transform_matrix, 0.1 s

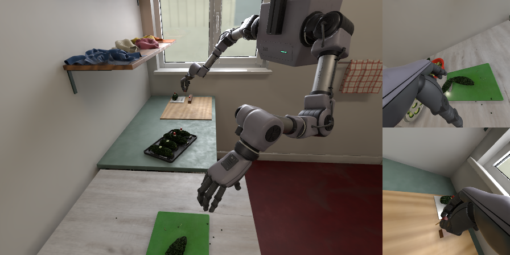R 268 -762 152, 0 -1 -100, 39 -92 1, 4, tips 15 36 124, 21 56 125, 5 55 125, -12 41 57, -27 39 52. L 592 424 239, 0 0 -100, -100 0 0, 96, tips 15 12 123, 26 -105 124, 5 -106 125, -16 -106 122, -40 -102 103. Base. Camera 811 781 674, -31 -82 -47, -93 37 -3
right matrix: 0.919 0.395 0.002 0.268 0.395 -0.919 -0.008 -0.762 -0.002 0.008 -1.000 0.152; gripper: 0.004; thumb: 0.015 0.036 0.124; index: 0.021 0.056 0.125; middle: 0.005 0.055 0.125; ring: -0.012 0.041 0.057; little: -0.027 0.039 0.052
left matrix: 0.000 -1.000 0.000 0.592 -1.000 0.000 0.000 0.424 0.000 0.000 -1.000 0.239; gripper: 0.096; thumb: 0.015 0.012 0.123; index: 0.026 -0.105 0.124; middle: 0.005 -0.106 0.125; ring: -0.016 -0.106 0.122; little: -0.040 -0.102 0.103
base: 0.000 0.000 0.000

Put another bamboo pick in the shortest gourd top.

right matrix: 0.885 0.466 0.002 0.311 0.466 -0.885 -0.008 -0.713 -0.002 0.008 -1.000 0.153; gripper: 0.000; thumb: 0.016 0.046 0.121; index: 0.021 0.050 0.123; middle: 0.005 0.051 0.123; ring: -0.011 0.041 0.057; little: -0.027 0.039 0.051
left matrix: 0.000 -1.000 0.000 0.592 -1.000 0.000 0.000 0.425 0.000 0.000 -1.000 0.239
